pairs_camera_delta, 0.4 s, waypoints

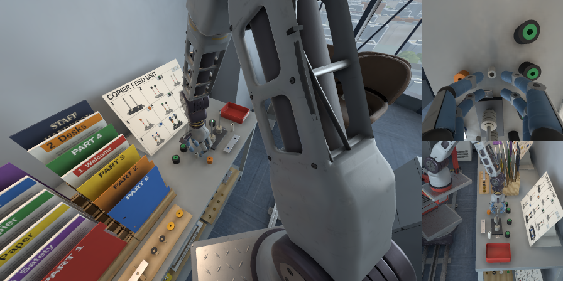R -55 37 693, 0 67 74, -83 -42 37, 30, tips 18 -23 147, 18 23 147, -18 23 146, -18 -23 146. Head -9 47. Camera 574, 0 -68 -73

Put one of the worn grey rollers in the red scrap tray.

position x=-6 y=-59 z=+2 rotation rx=+5.1 ry=+27.8 rz=+20.5 grip=+16 thumb thumb_x=+0 thumb_y=-8 thumb_z=+0 index index_x=+0 index_y=+8 index_z=+0 middle middle_x=+0 middle_y=+8 middle_z=+0 ring ring_x=+0 ring_y=-8 ring_z=+0 | head pan=-0.2 tilt=+0.0
